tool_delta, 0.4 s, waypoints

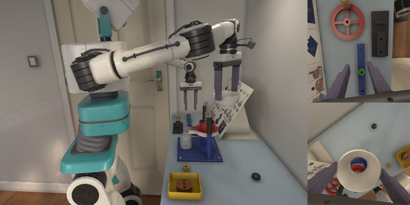R 289 211 812, 0 100 0, -76 0 -65, 111. L 210 391 1219, -1 100 -1, -100 -1 2, 46. Base. Camera 495, -2 27 96, 100 6 0

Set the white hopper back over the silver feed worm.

R456501474500500404490 L451503554501499513500
